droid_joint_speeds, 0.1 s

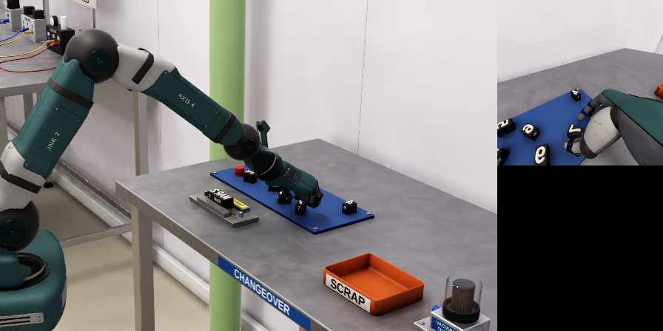R joints -12 24 106 5 62, 672 164 40, 25 59 -77, 82 -55 -16, 25, tips 16 19 124, 16 76 125, 6 43 67. Torso joints 480. Camera 161 -1451 736, 22 91 -34, 97 -23 2

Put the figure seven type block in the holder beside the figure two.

[-0.02, -0.02, -0.09, 0.04, -1.11, 0.67, 0.000, 0.000, 0.000, 0.000, 0.000, 0.000, 0.000, 0.000, 0.019, 0.000]
